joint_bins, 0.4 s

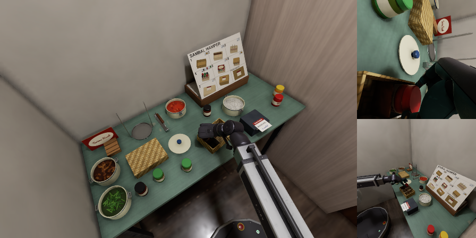R joints 35 92 39 36 -59 -102, 619 -292 76, 38 -40 -83, 71 71 -2, 23, tips 15 15 122, 15 74 123, 7 32 71, -8 28 65, -17 31 57. Torso joints 539. Base. Camera 320 120 847, 49 -40 -77, -72 -68 -11

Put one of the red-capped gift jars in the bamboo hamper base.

128 128 128 128 128 128 62 128 116 130 127 139 129 128 128 128 128 128 128 128 128 128 128 128 128 128
